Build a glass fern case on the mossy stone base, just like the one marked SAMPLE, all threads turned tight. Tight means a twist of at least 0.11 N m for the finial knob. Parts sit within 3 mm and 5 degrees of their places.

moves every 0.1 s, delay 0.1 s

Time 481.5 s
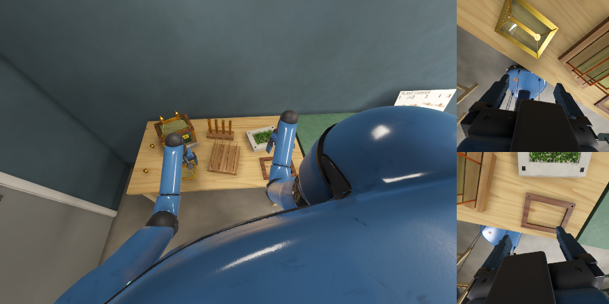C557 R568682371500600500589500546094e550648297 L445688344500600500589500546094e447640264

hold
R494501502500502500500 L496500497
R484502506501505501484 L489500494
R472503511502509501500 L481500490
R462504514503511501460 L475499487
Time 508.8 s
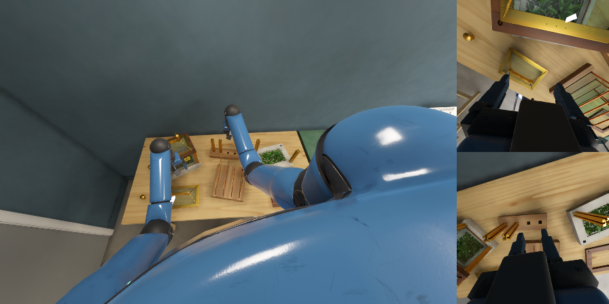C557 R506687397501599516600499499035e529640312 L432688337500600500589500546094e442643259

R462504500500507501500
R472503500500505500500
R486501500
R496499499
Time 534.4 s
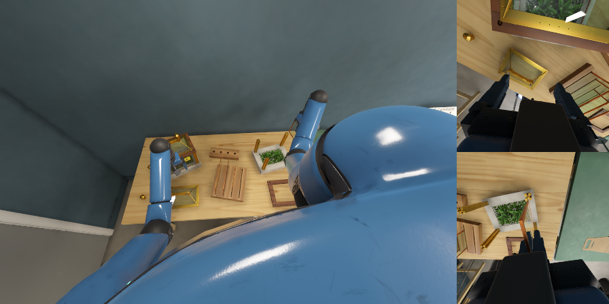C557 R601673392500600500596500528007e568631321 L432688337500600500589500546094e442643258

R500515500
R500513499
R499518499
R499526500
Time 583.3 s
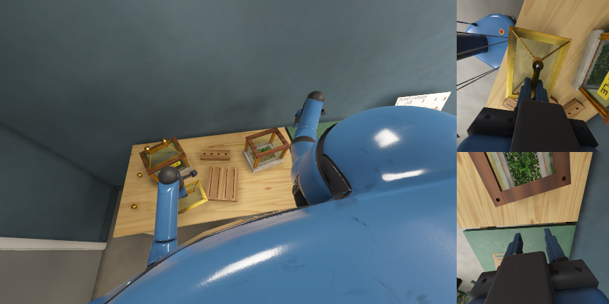C557 R606681403500600500472500596046e575621329 L445693308499600500455499589012e448652231

B503493433
B503493428
B503492425
B503492423
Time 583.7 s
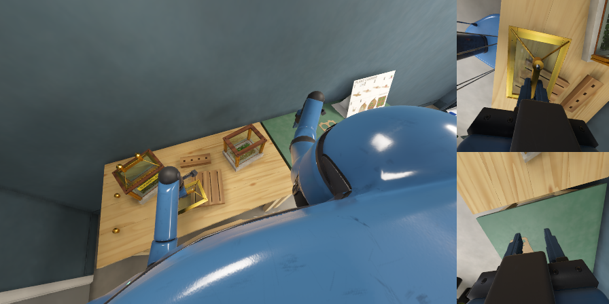C557 R606681403500600500472500596046e572621330 L445693308499600500455499589012e447652229

B503492422
B503492424
B503492427
B503492431
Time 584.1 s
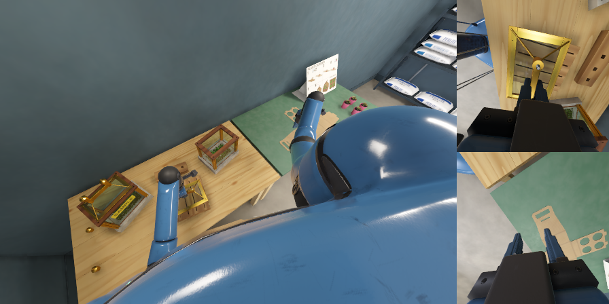C557 R606681403500600500472500596046e572621330 L445693307499600500455500589012e447652229

B503493436
B503494443
B502495451
B502496460
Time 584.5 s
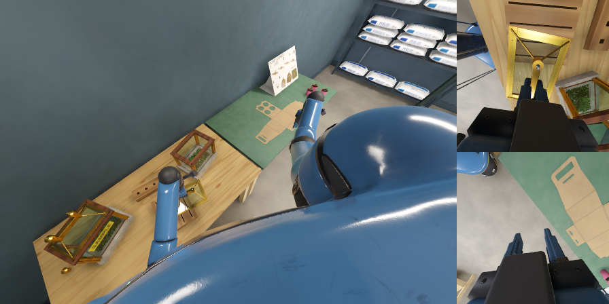C557 R606681403500600500472500596046e572621330 L445693307499600500455499589012e447652229

B501497470
B501498481
B501499491
hold
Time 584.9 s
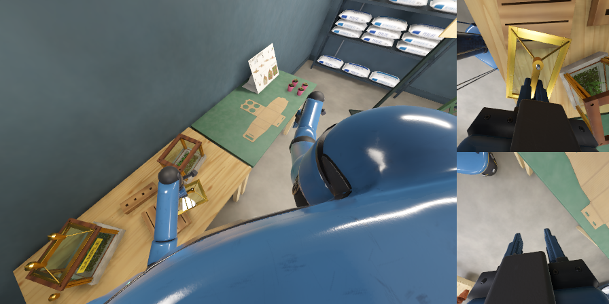C557 R606681403500600500472500596046e572621330 L445693308499600500455499589012e447652229

hold
hold
hold
hold
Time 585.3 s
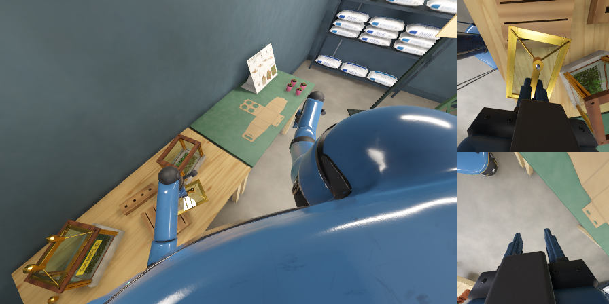C557 R606681403500600500472500596046e573621330 L445693308499600500455499589012e448652229

L501489500504500500500
L500478502508500500500
L499466504511499500500
L498458507513498500500
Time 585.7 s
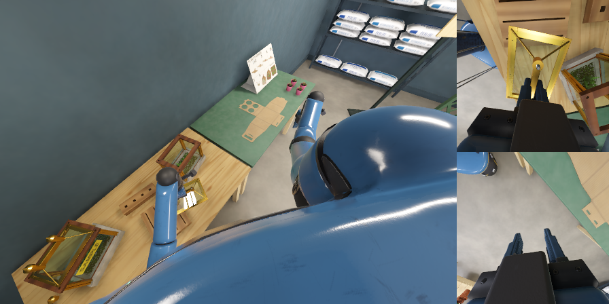C557 R606681403500600500472500596046e572621330 L445689308499600506455494589012e447653227

L496463515510496500500
L493473525505492499500
L490483537502488498500
L487491547501486498500
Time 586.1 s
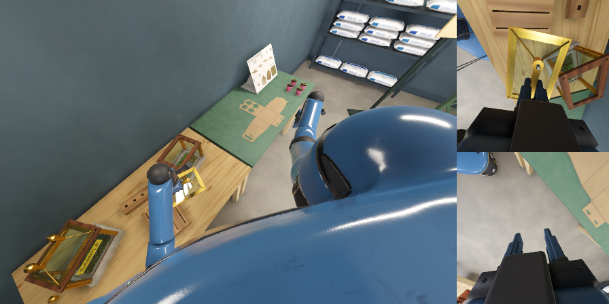C557 R606681403500600501472499596046e572621331 L443674315499598520449482584012e447652232

L485494549498486498500
L485494547496486498500
L487494542495486498500
L488495538493487498500
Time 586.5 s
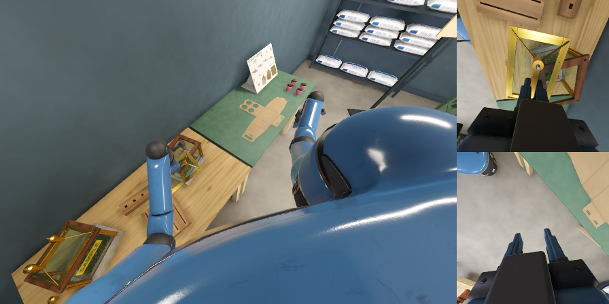C557 R606681403500600500472500596046e572621330 L437671335498599516431487571012e444646253

L488495538492487498500
L487494541492487498500
L487495544494486498500
L487496545496486499500
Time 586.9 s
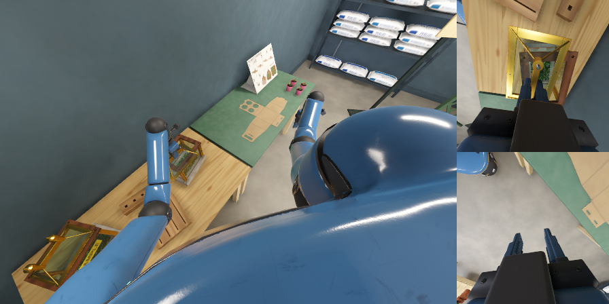C557 R606681403500600500472500596046e572621330 L431670353499600503418497557012e441632275

L490500536499489500500
L493504524501492500500
L496504511501496500500
L499500502
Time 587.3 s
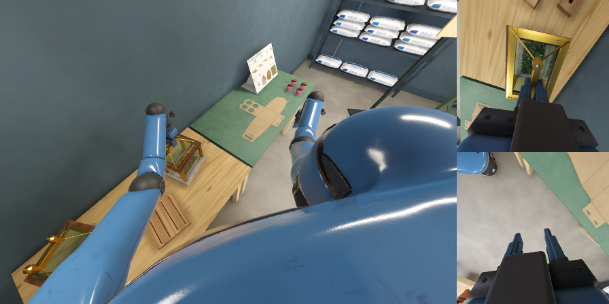C557 R606681403500600500472500596046e572621329 L427671369500600500409500541012e438616289

hold
L501499499
hold
hold
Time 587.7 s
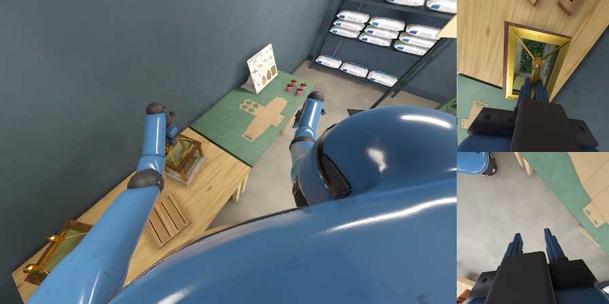C557 R606681403500600500472500596046e572621330 L426671370500600500409500541012e437615291

L504507501500501500500
L507514502
L506514502
L502510501
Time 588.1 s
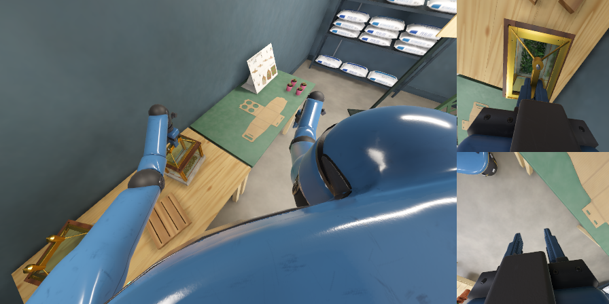C557 R606681403500600500472500596046e572621330 L428675371500600500409500541012e438614291

L500505500
hold
hold
hold
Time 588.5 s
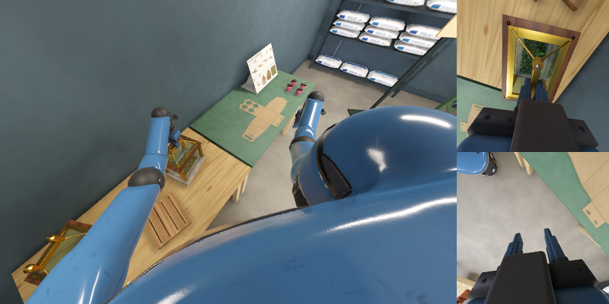C557 R606681403500600500472500596046e572621330 L428678371500600500409500541012e438613292

L500501499499500500520
hold
hold
hold
hold
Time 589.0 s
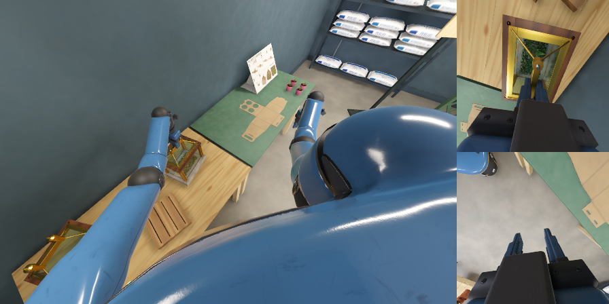C557 R606681403500600500472500596046e572621330 L428678372500600500409500541012e438613293

hold
hold
hold
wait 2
L498489497501501500500
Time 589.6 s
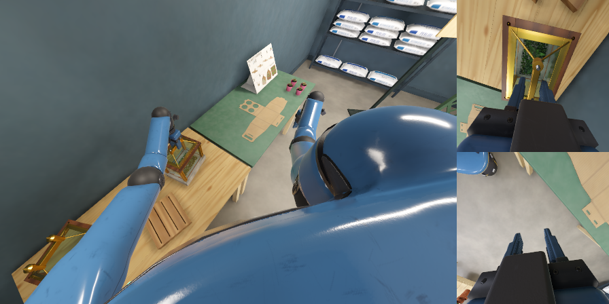C557 R606681403500600500472500596046e572621330 L428678371500600499409500541032e438613293

L496479491
L492479480500503500500
L487484469500505500500
L483492459501506501500
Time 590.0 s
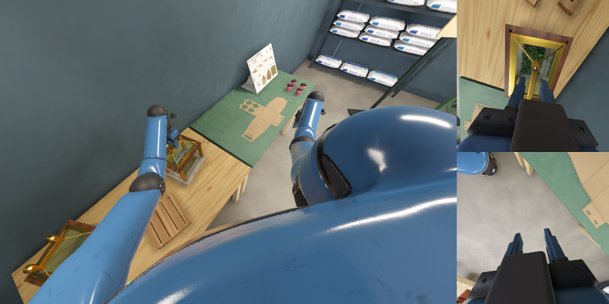C557 R606681403500600500472500596046e572621330 L427672368500600500410500543032e438619287

L480499453502507501500
L479505452504508501500
L479509453505508502500
L479512453504507502500
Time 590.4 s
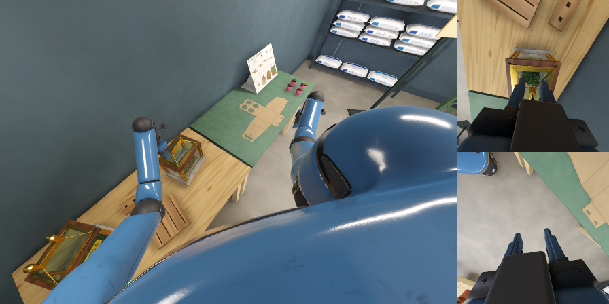C557 R606681403500600500472500596046e572621330 L418670348499600505415496553032e436635271

L480514453502507502500
L480514453501508502500
L480514453500508502500
L480514453499507502500
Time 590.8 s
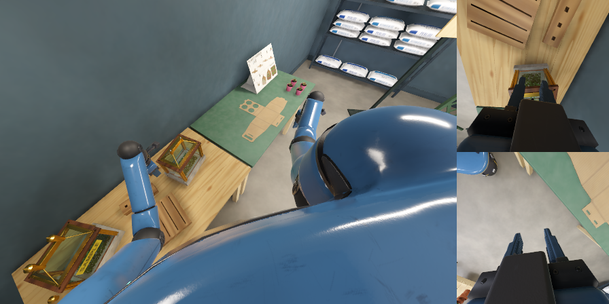C557 R606681403500600500472500596046e572621330 L409676327497599510422491562032e436646251

L480514453498507502503
L480513452497507501500
L480513452496507501505
L480514453497507501500
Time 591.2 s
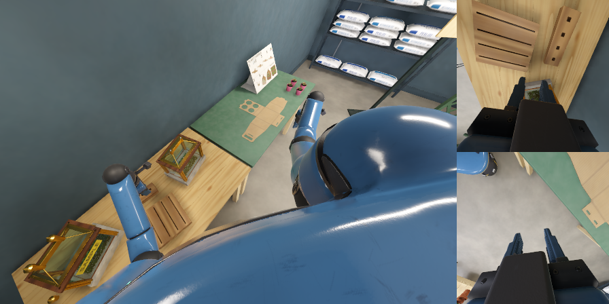C557 R606681403500600500472500596046e572621330 L401681309495599509429490569032e438651235

L481514453497508500500
L481513452496508499500
L481513453496507499504
L481514452496507498500
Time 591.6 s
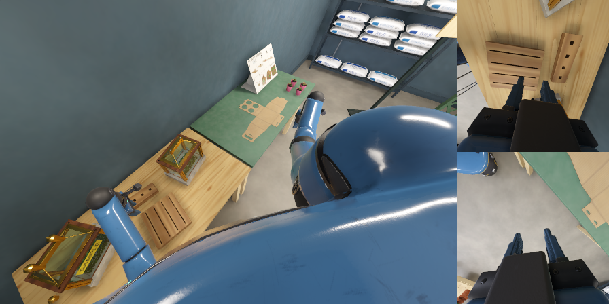C557 R606681403500600500472500596046e572621330 L392688285497600505439494579037e442653224

L481514452496507498500
L480513453497507499500
L480513453498508500503
L480514453499508500500
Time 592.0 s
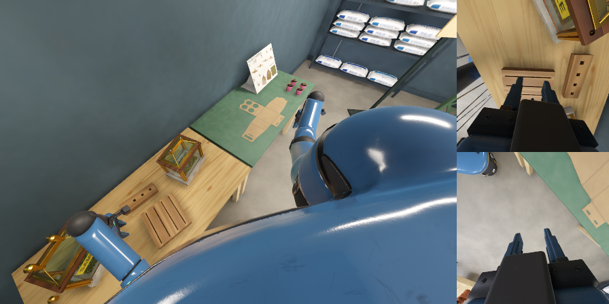C557 R606681403500600500472500596046e572621330 L383694264500600501447499585041e446653218

L480514453499507500500
L479513454499507501500
L479513454500507501500
L480513453500507500500
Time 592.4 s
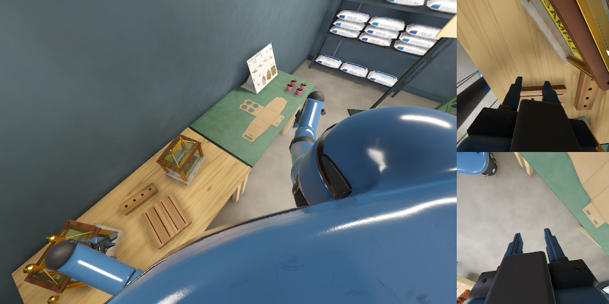C557 R606681403500600500472500596046e572621330 L374700244500600501458499591044e449653217

L480513453499508500500
L479514453499508501500
L478514453499507501500
L479513452499507500500
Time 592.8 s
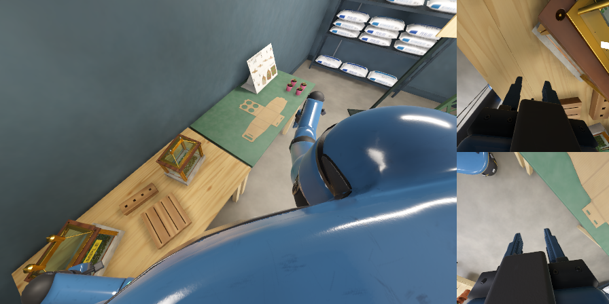C557 R606681403500600500472500596046e572621330 L366706223500600501469499595044e446653217

L479513453499507500500
L479513453499507501500
L479513453499508501500
L479513453499508500500
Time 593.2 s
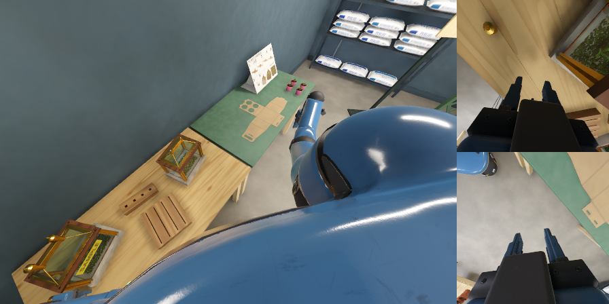C557 R606681403500600500472500596046e572621330 L357712202500600501479499598044e436653215

L479514453499507500500
L479515453499507500500
L480515456499507500500
L483514465499505501500
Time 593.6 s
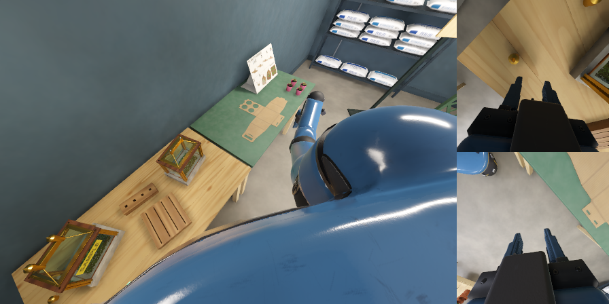C557 R606681403500600500472500596046e572621330 L350718184500600501490499599044e423649208

L488512476499504501500
L494507488
L498502496
hold
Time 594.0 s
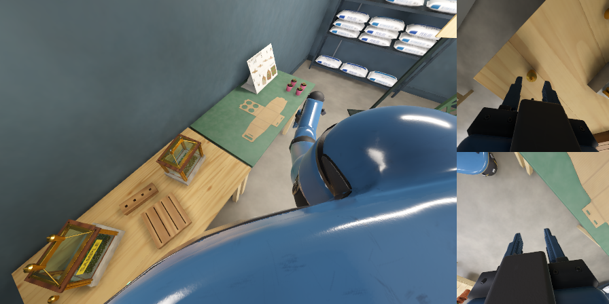C557 R606681403500600500472500596046e572621330 L344724171500600500497500600044e415646203

L500499500500500500500
L500501500
L500509500500498500500
L502517500500496500500
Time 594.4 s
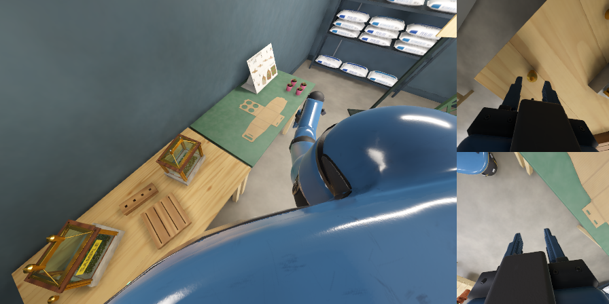C557 R606681403500600500472500596046e572621330 L344724170500600500497500600044e414646202

L502522500500497500500
L501523500500498500500
L500519499
L500514499
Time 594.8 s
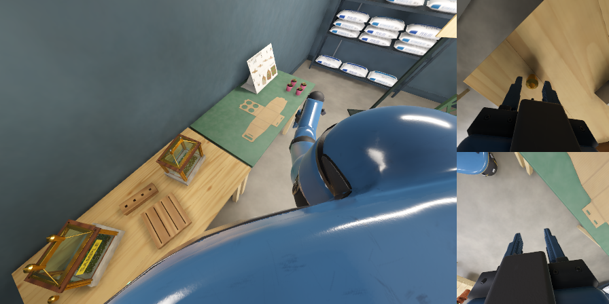C557 R606681403500600500472500596046e572621330 L344732170500600500493500600044e412644201

L500507500
hold
L500500500
L500500500500500500460
L500500500500500500460
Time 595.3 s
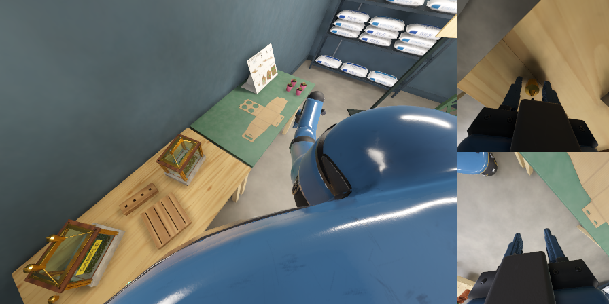C557 R606681403500600500472500596046e572621330 L344737170500600500493500600044e409643200

L500500500500500500460
hold
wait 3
L500499500500500500462
hold
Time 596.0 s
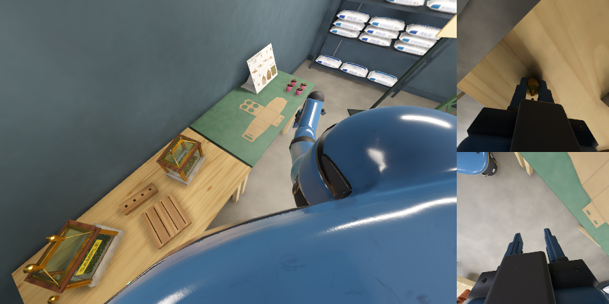C557 R606681403500600500472500596046e572621330 L344737170500600500493500600026e409643200

L500500500
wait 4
L500487500
L500473500
L502463504500499500500
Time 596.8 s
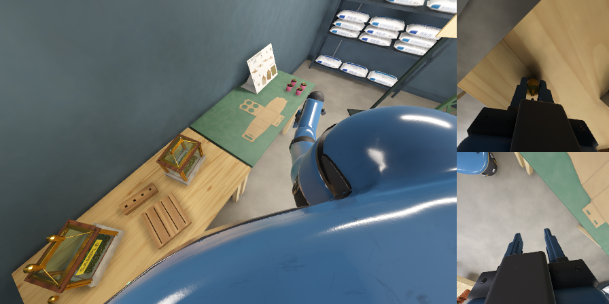C557 R606681403500600500472500596046e572621330 L344737170500600500493500600026e411644201

L504460510500497500500
L507466521500495500500
L510474532501493499500
L513481542501491499500
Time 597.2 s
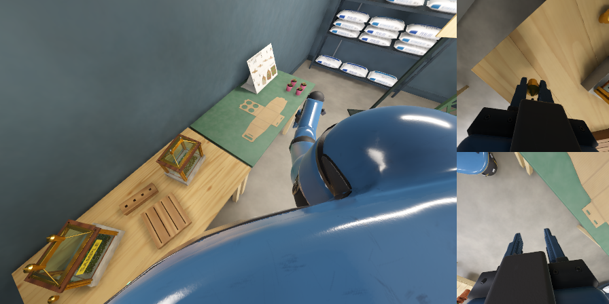C557 R606681403500600500472500596046e572621330 L346719175499600500488500599026e419648206

L515485547500490499500
L515487550500490500500
L515486550501489500500
L516486550501489500500
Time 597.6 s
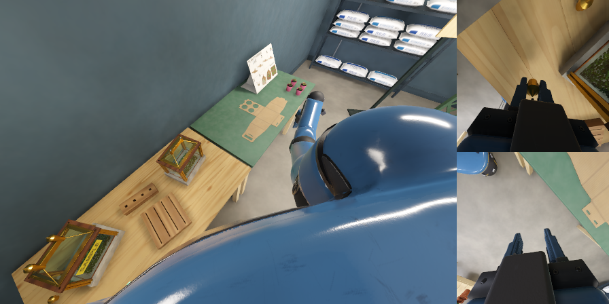C557 R606681403500600500472500596046e572621330 L352712195500600499474501597026e430651213

L516486550501490500500
L516486549501490499500
L515486549501489499500
L515487550501489500500
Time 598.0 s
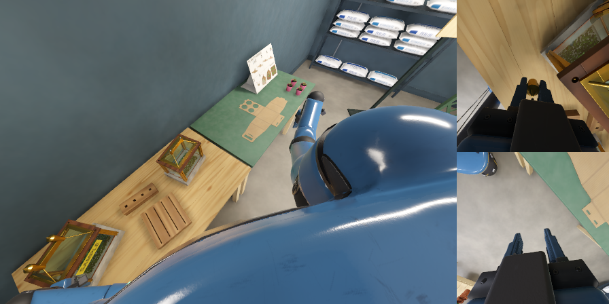C557 R606681403500600500472500596046e572621330 L358705217500600500459500591026e438653217

L515487550501489500500
L516486550501489499500
L516486550501490499500
L515486549500490500500
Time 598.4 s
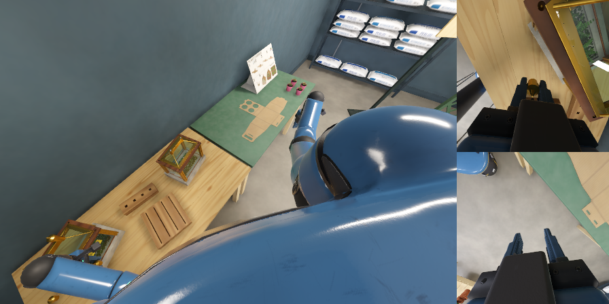C557 R606681403500600500472500596046e572621330 L365699238500600500444500583026e442653219

L515486550500489500500
L515486550501489500500
L516485549502489500500
L518485549503489501500
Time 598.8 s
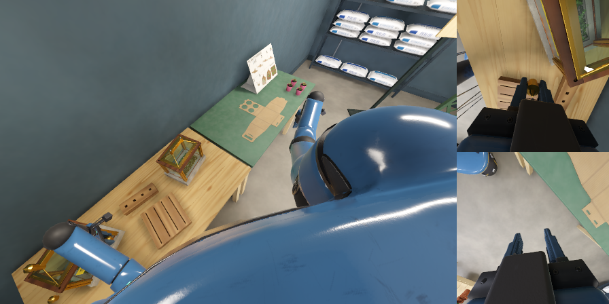C557 R606681403500600500472500596046e572621330 L372693260499600499432500573026e440653222

L521486548503490502500
L522486547504490502500
L523486547504489501500
L524485547505489501500
